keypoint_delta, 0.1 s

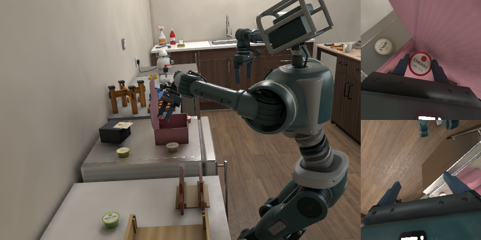R 286 373 1522, 0 100 0, -60 0 -80, 110. L -119 505 1399, -48 83 -30, -53 0 85, 56. Base. Camera 671, -3 35 94, 100 7 0

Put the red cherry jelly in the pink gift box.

R500500500 L498532498503500495498500503 B500500500
